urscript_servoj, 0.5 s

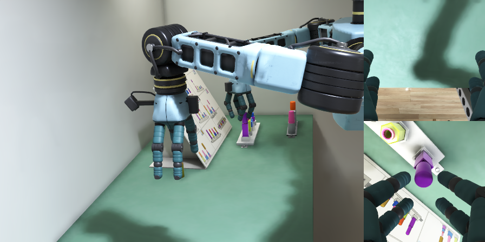R joints 76 81 -82 111 86 -85 -106, 418 -375 109, -1 0 -100, -72 70 1, 29, tips 18 -23 131, 19 23 131, -19 22 131, -19 -22 131. L joints 136 77 -124 105 102 -98 116, 424 394 249, 0 0 -100, 0 -100 0, 112, tips 19 66 131, 19 -66 131, -19 -66 131, -19 66 131. Torso joints 644. Base. Camera 170 1223 582, 27 -92 -29, -96 -25 -8
servoj([1.3222, 1.4083, -1.4298, 1.9294, 1.5017, -1.4902, -1.8468]) # right
rq_move(188) # right
set_thumb([0.018, -0.023, 0.131]) # right
set_index([0.019, 0.023, 0.131]) # right
set_middle([-0.019, 0.022, 0.131]) # right
set_ring([-0.019, -0.022, 0.131]) # right
servoj([2.3664, 1.3477, -2.1589, 1.8283, 1.7765, -1.7156, 2.0166]) # left
rq_move(0) # left
set_thumb([0.019, 0.066, 0.131]) # left
set_index([0.019, -0.066, 0.131]) # left
set_middle([-0.019, -0.066, 0.131]) # left
set_ring([-0.019, 0.066, 0.131]) # left
set_torso([0.644])
set_base([0.000, 0.000, 0.0000])

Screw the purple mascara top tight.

servoj([1.2796, 1.4605, -1.3967, 2.0137, 1.4937, -1.4820, -2.8551]) # right
rq_move(187) # right
set_middle([-0.019, 0.022, 0.130]) # right
set_ring([-0.019, -0.022, 0.130]) # right
servoj([2.3657, 1.3469, -2.1591, 1.8275, 1.7766, -1.7149, 2.0163]) # left
set_base([0.000, 0.000, 0.0001])
